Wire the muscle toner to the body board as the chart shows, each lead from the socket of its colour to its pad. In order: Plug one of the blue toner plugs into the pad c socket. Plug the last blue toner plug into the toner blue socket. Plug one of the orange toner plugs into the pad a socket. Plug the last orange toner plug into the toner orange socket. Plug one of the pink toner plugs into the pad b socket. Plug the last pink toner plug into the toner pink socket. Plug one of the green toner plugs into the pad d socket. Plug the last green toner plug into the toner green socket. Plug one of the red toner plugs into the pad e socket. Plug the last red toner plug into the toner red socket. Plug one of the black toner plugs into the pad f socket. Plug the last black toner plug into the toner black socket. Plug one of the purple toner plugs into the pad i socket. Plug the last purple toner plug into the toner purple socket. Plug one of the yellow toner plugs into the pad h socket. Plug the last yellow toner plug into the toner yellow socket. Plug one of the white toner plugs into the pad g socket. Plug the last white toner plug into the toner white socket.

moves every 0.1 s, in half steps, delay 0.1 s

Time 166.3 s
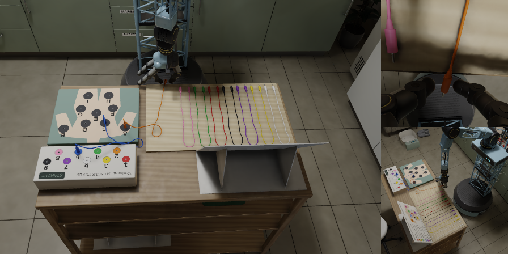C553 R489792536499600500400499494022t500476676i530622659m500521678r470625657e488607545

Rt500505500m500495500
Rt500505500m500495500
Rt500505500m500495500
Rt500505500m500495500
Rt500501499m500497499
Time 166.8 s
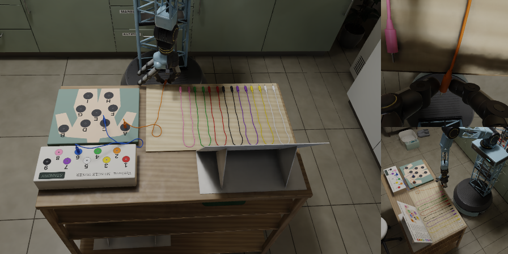C553 R489792536499600500400499494010t500482676i530622660m500515678r470625657e488607545

Rt500503498i500501499m500493497r500496503
Rt500506497i500496503m500489495r500493506
Rt500507497i500492506m500489495r500493506
R500500502t500508498i500492506m500489496r500492506
R499502508496502501500i500495504r500492506
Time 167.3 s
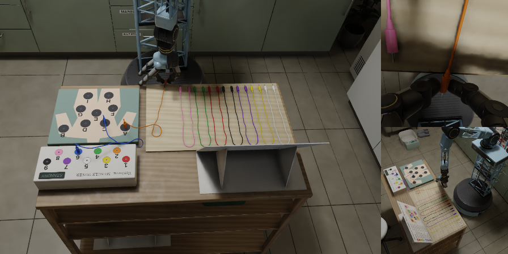C553 R489792536499600500400499494007t500482675i530615665m500513677r470619661e488607545

R496504515492502499500i500498501r500492506
R496506525486504500500t500507497r500492505
R493510534480508503500r500492505e458516493
R497516533476508504500i500496502r500492505e462530488
R500522526476508502500i500494504r500492505e461544484
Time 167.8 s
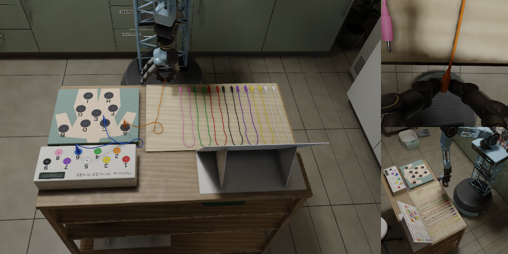C553 R488794542497599488400497498007t500483676i530608670m500514678r470606670e479611543

R499528518476508502500i500493504r500492504
R501534516474508502500
R503536516474508502500
R501534516476510502500i500498501r500496501
R502528512480508503500
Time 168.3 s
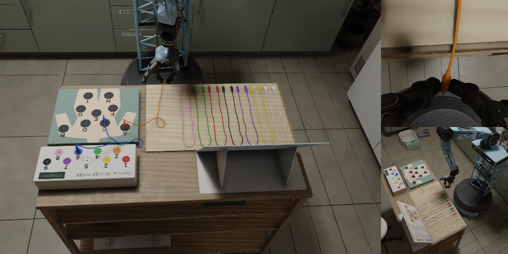C553 R488802546493594466400495507007t500483675i530601674m500514678r470597675e473629538

R501520508486504502500t500505498m500492497r500499501
R501510504492502501500t500502499m500497499r500502500
Rt500499500i500501500m500501500r500503499
Rr500501499
Rt500499500m500501500
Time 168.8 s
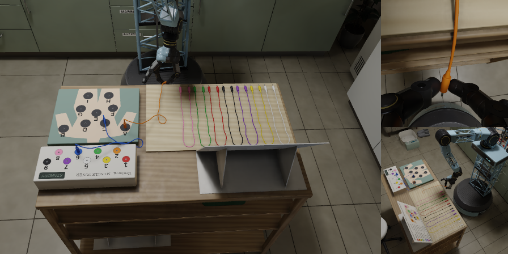C553 R488805547491590458401494510009t500482676i530600675m500515678r470597676e473636537

Rt500499500
Rt500497500m500503500
Rt500496500m500504500
Ri500503498r500504498
Ri500509494m500503500r500513493
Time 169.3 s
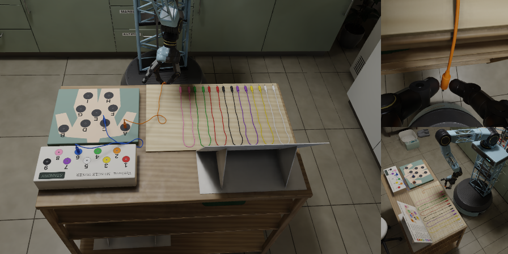C553 R488805547490590458401494510016t500479676i530601675m500518678r470597675e473636537

Ri500518488r500516490
R501496496i500516488r500516490
R502490489i500514489r500513491
R501482482i500505496r500509494
R500478476r500507494
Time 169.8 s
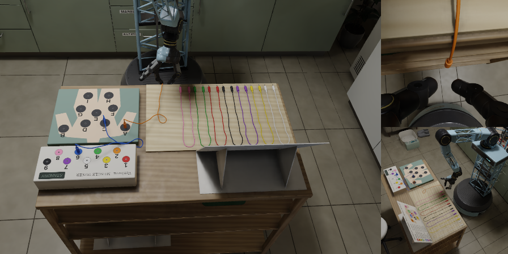C553 R489804545490590458401494510019t500478676i530617664m500520678r470617663e474633537

R500480478i500505496r500506495
R502486486i500505496
Ri500504496
hold
R500500500
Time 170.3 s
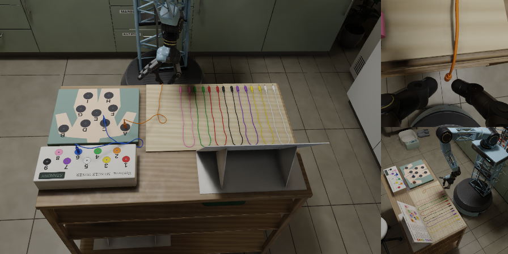C553 R489800541490590458401494510019t500478676i530623658m500520678r470624657e474628538

hold
hold
R493504495493498497500
R489508492489496496500
R486514488487496494500
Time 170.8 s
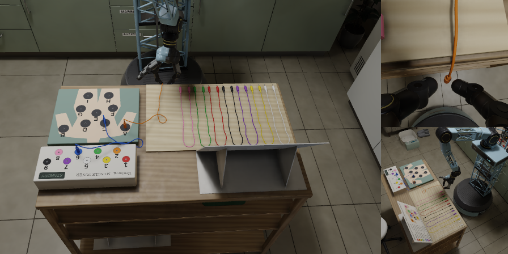C553 R487801540492589455400496509019t500478676i530624657m500520678r470624657e471631538

R488518486485496494500
R492516489489498496500
R495510493
R499504496
hold
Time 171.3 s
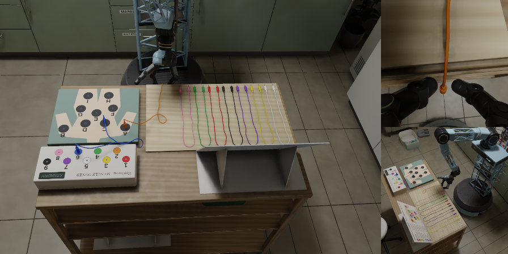C553 R486804537496586448400500508019t500478676i530625657m500520678r470624657e465637537

Rt500501500m500498500
Rt500505500m500495500
Rm500495500
Rm500495500
Rt500505500m500494500
Rm500495500
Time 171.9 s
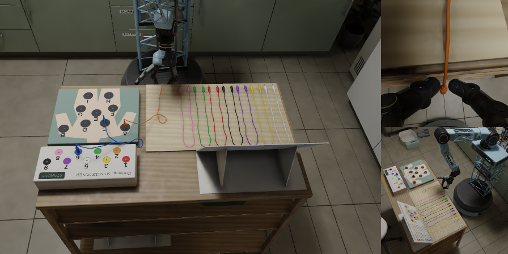C553 R486804537496585448400500508008t500483676i530625657m500514678r470624657e465637537

Rt500504500m500494500
Rt500505500m500494500
Rt500502499i500499501m500496498r500500501
Rt500504498i500495505m500492496r500496504
Rt500509497i500493506m500486494r500493506
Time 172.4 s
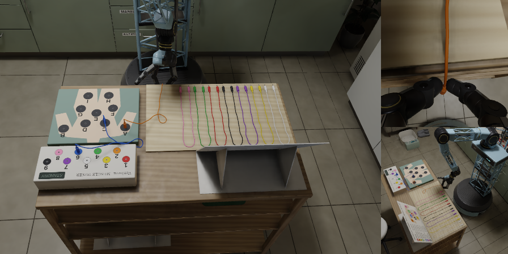C553 R486804537496585448400500508002t500485676i530624657m500511679r470625657e465637537

Ri500493506r500493506
Ri500492506r500492506
Rt500508497i500492506r500492506
Ri500492506m500486494r500492506
Ri500492505r500492505
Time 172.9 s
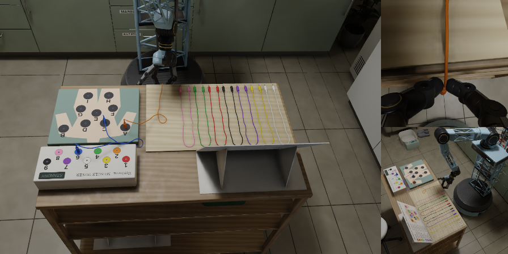C553 R486804537496585448400500508001t500486676i530612667m500511679r470612667e465637537

R500492502i500492505r500492505
R500484502i500493504r500492505
R498472502i500493504r500492505
R498460502
R500446502i500495503r500497502
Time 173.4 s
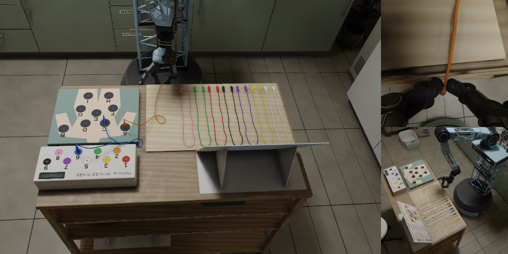C553 R486799538496585448400500508001t500486676i530602673m500511679r470602674e464634538

R500434502e507428517
R498424498e508414525
R497416494i500499500r500501499
R494412487
R490410477
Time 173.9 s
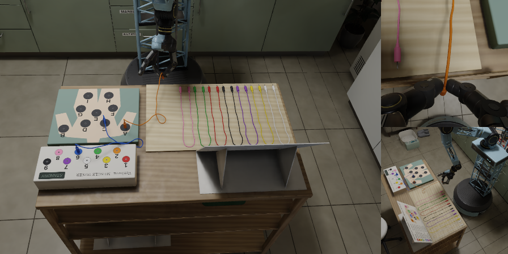C553 R485777537496585448400500508001t500486676i530598675m500511679r470600674e465607546

R489410467i500498501r500498500
R487410460
R486410452i500497501r500496501
R483414446r500496502
R480422440498500500500
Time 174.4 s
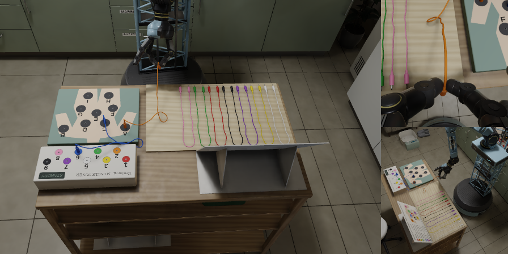C553 R482754527496585448400500508001t500486676i530596676m500511679r470597675e466584560

R477434435
R476448427496498501500
R475460421494496501500
R472476413494498501500
R469486408492498501500
